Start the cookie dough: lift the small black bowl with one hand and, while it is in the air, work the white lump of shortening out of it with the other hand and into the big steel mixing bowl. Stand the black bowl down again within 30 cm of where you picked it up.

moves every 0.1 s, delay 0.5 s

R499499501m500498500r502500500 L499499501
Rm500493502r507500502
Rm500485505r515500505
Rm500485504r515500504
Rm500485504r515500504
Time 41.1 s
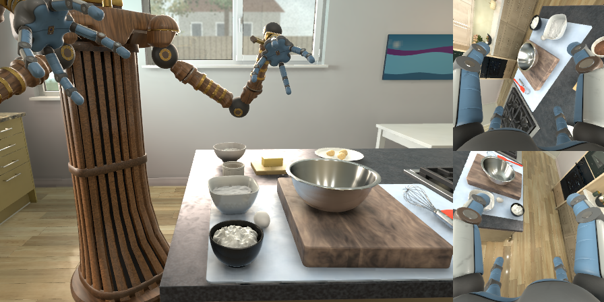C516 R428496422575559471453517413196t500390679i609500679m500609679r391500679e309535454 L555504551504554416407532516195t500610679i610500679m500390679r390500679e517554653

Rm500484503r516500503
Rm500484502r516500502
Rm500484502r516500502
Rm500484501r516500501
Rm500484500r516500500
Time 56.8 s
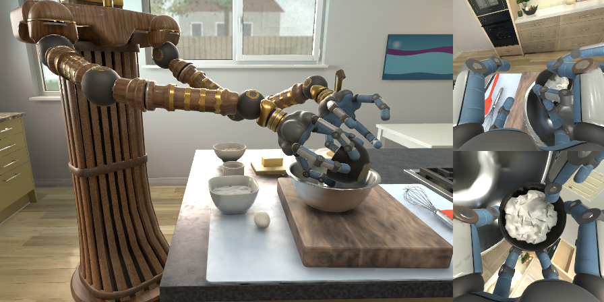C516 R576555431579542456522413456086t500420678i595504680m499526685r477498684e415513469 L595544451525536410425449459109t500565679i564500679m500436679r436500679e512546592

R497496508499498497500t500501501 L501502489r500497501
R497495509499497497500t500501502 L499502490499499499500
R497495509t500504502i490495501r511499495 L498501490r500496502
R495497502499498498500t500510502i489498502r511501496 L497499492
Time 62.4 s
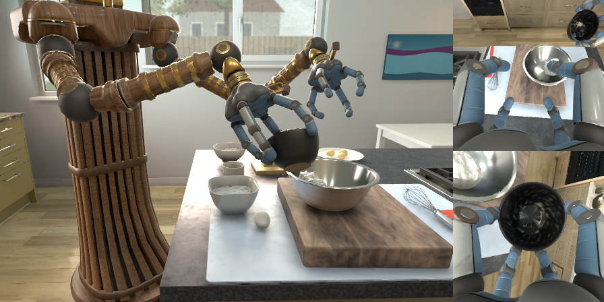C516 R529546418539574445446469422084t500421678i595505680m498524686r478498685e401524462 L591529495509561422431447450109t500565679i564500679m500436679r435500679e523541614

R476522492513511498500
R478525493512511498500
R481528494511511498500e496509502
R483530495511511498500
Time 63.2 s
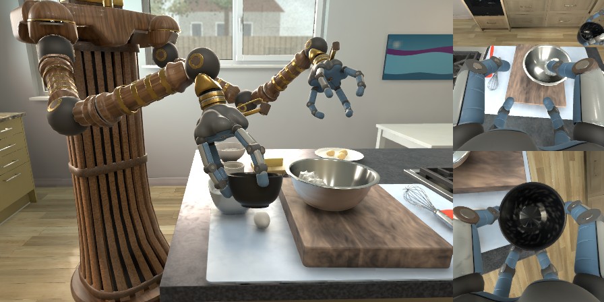C516 R508564410527590466420501440084t500421678i595505680m498525686r478498685e393533462 L591529495509561422431447450109t500565679i564500679m500436679r435500679e523541614

R494518500505504499500
R495512500503503499500e501500501
R496507501501502499500
R497502500
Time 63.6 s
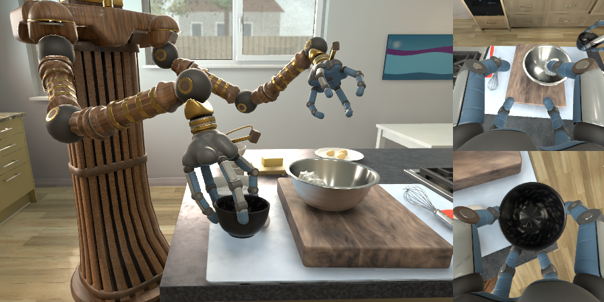C516 R502579408524594477412511454084t500421678i595505680m498525686r478498685e391539463 L591529495509561422431447450109t500565679i564500679m500436679r435500679e523541614

hold
hold
hold
hold
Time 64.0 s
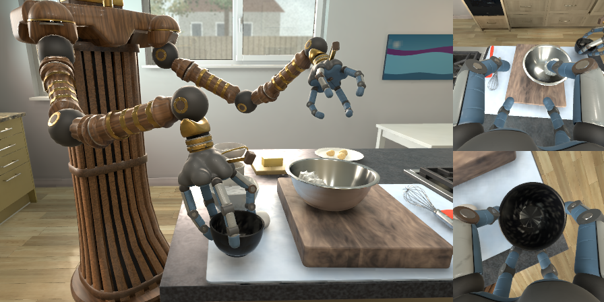C516 R500588408523596483409515461084t500421678i595505680m498525686r478498685e390541465 L591529495509561422431447450109t500565679i564500679m500436679r435500679e523541614

hold
R499498500
hold
R499499501
hold
R499498501
hold
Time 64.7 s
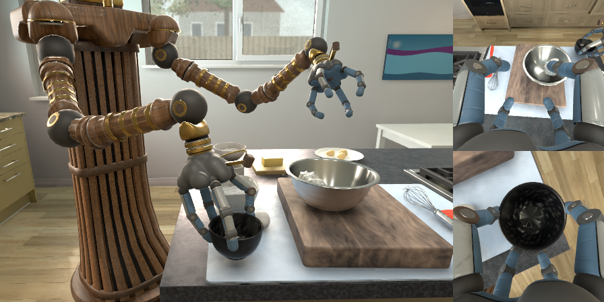C516 R499589407524596483409516462084t500421678i595505680m498525686r478498685e390542465 L591529495509561422431447450109t500565679i564500679m500436679r435500679e523541614

R499499501
R499502501501500499500
R499504501
R498506501
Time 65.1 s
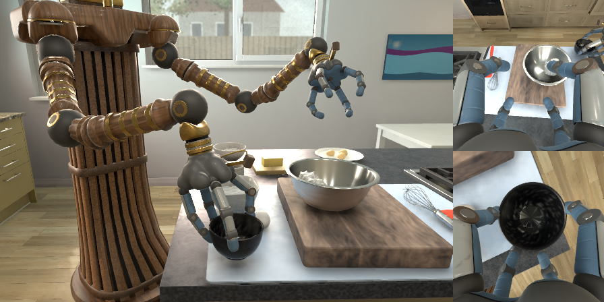C516 R500589407524596483409516462084t500421678i595505680m498525686r478498685e390542465 L591529495509561422431447450109t500565679i564500679m500436679r435500679e523541614

R499506501500500500500
R499506501
R499504501
R499503501
hold
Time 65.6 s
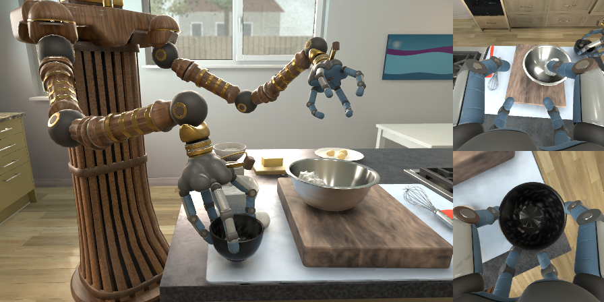C516 R500590407524596484409516462084t500421678i595505680m498525686r478498685e390542465 L591529495509561422431447450109t500565679i564500679m500436679r435500679e523541614

hold
hold
Rt500492501i502500501m500506501r494500501
Ri504497501m501506501r494501501
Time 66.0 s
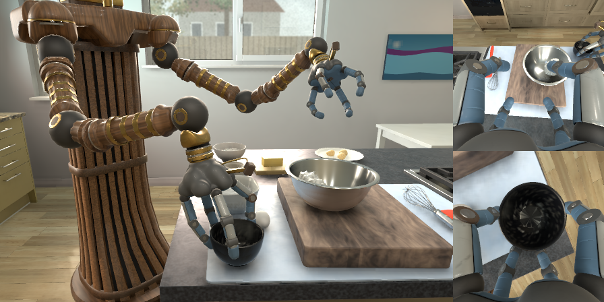C516 R500593408524596484409516462084t500421678i595505680m498525686r478498685e391543466 L591529495509561422431447450109t500565679i564500679m500436679r435500679e523541614

R498499501t500491500i505495500m502506500r494502500
R498500501501500500500t500491500i508493498m501506500r494501500
Ri508498498m500506500r494500500
Rt500495501i507501499m499506500r494500500
Rt500496501i506502499m500506500r494500500
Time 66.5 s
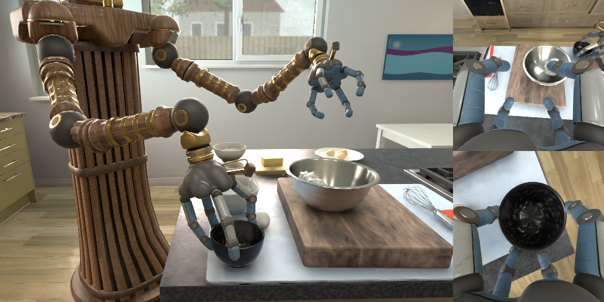C516 R500594408524596484409516462090t500417679i597505681m498527686r476498685e391543466 L591529495509561422431447450109t500565679i564500679m500436679r435500679e523541614

Rt500496501i506500499m500506500r494501500
Rt500495500i504499498m501506499r494501499
Rt500494500m501506499r494501499
Rt500494499m500506499r494500499
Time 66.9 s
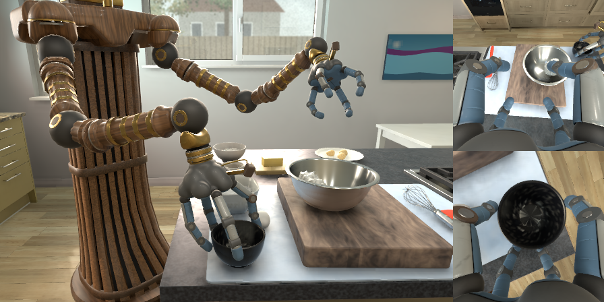C516 R500594408524596485409517462107t500407679i606500679m500534686r469499685e391543466 L591529495509561422431447450109t500565679i564500679m500436679r435500679e523541614

Rt500494499m500506499r494500499
Rt500494499m500506499r494500499
R498497501t500495499m500505499r495500499
R496494502t500495499m500502498r498500498
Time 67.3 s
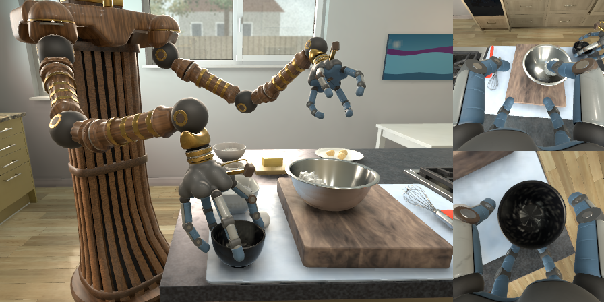C516 R500594408524596485409517462120t500401680i612500678m500541685r462500684e391543466 L591529495509561422431447450109t500565679i564500679m500436679r435500679e523541614

R493489503t500495499m500499498r500500498
R491485504500500499500t500495499m500497498r502500498
R488480505499500497500t500494498m500496497r503500497
R485475506498500495500t500494498m500496498r503500498e482507496
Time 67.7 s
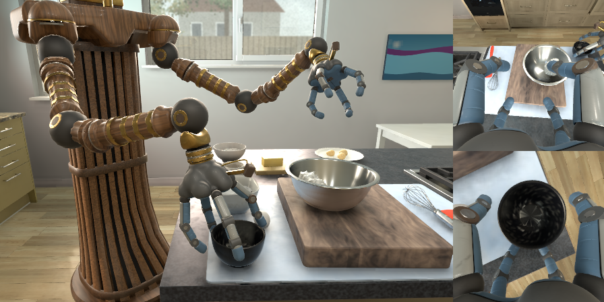C516 R500594408524596485409517462136t500393679i613500677m500548684r455500683e391543466 L591529495509561422431447450109t500565679i564500679m500436679r435500679e523541614

R481471508498500492500m500497498e475512497
R479468509497500489500m500498499e471518500
R479467510496500487500t500499500
R479467510496500486500
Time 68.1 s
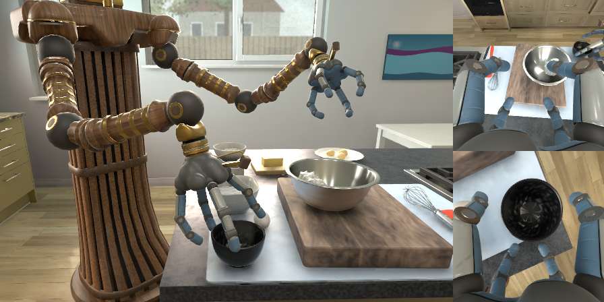C516 R497589409525596484409517462141t500386678i613500677m500547682r456500680e388544465 L591529495509561422431447450109t500565679i564500679m500436679r435500679e523541614

R480470509497500487500
R483474507497500489500
R488481505498499492500
R493488503499499495500e492504501
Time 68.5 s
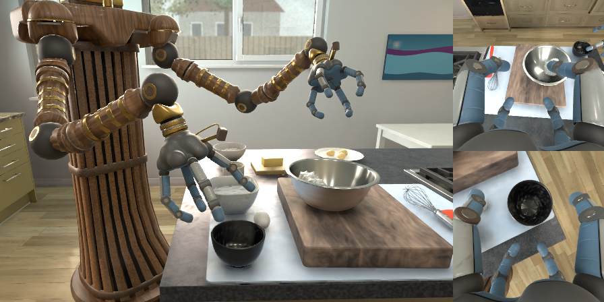C516 R490576412538590480412528461143t500381676i613500677m500543679r458500679e376551465 L591529495509561422431447450109t500565679i564500679m500436679r435500679e523541614

R496494502
hold
R499499501500500500500
hold
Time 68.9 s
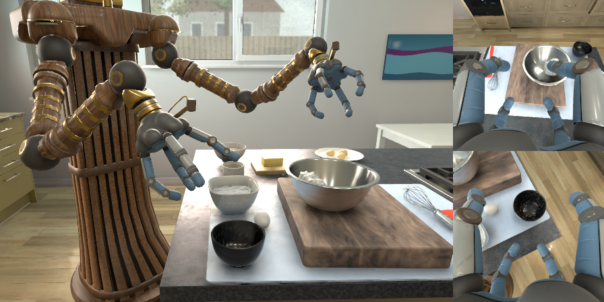C516 R483563415554581475419542459143t500380676i613500677m500543679r458500679e365561469 L591528495509561422431447450109t500565679i564500679m500436679r435500679e523541614

hold
hold
hold
hold
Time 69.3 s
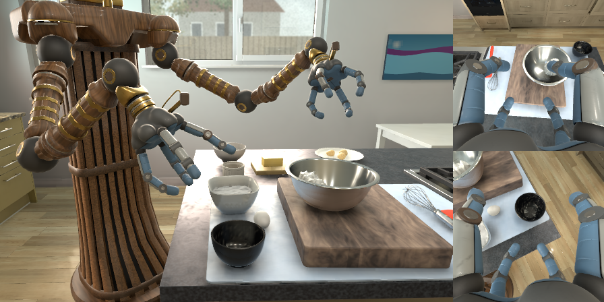C516 R482561416556579475420544458143t500380676i613500677m500543679r458500679e362563469 L591529494509561422431447450109t500565679i564500679m500436679r435500679e523541614

hold
hold
hold
hold
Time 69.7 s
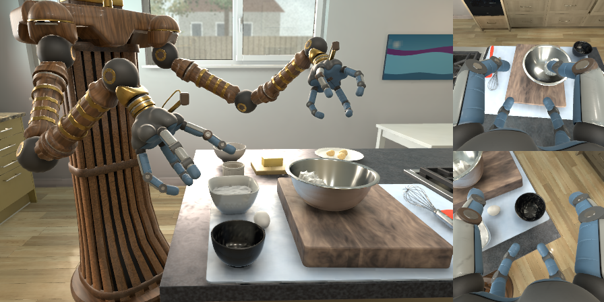C516 R482561416556579475420544458143t500380676i613500677m500543679r458500679e362563469 L591528495509561422431447450109t500565679i564500679m500436679r435500679e523541614

hold
hold
hold
hold
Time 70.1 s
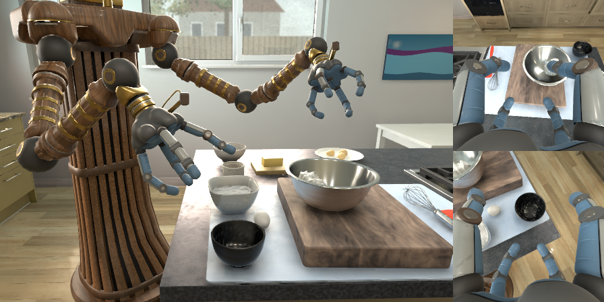C516 R482561416556579475420544458143t500380676i613500677m500543679r458500679e362563469 L591528495509561422431447450109t500565679i564500679m500436679r435500679e523541614

done
